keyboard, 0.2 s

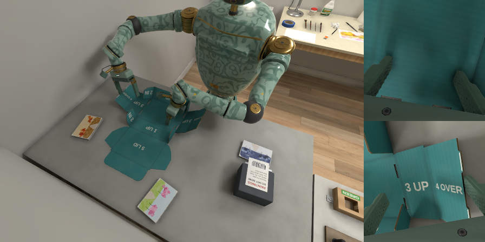R -276 628 651, 15 95 -29, -87 26 42, 110. L -49 690 546, -23 97 11, 44 0 90, 90. Base. Camera 707, 0 80 60, 100 0 0

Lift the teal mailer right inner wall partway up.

R> d26 r33 s14 i4 q2 l3 x1
